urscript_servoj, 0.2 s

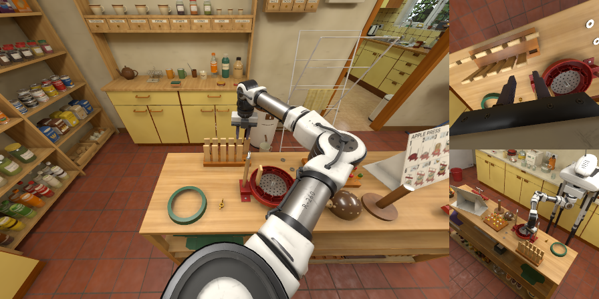R joints 51 101 -90 83 -79 92 37, 812 -85 213, -1 1 -100, -7 -100 -1, 35. Torso joints 671. Base. Head 0 44. Camera 252 0 666, 72 0 -69, 0 -100 0
servoj([0.8836, 1.7594, -1.5639, 1.4488, -1.3765, 1.6017, 0.6411])
rq_move(174)
set_torso([0.671])
set_base([0.000, 0.000, 0.0000])
set_head([-0.0001, 0.7679])

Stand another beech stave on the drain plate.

servoj([0.8621, 1.7261, -1.5896, 1.4298, -1.4096, 1.5723, 0.5570])
set_base([0.000, 0.000, -0.0001])
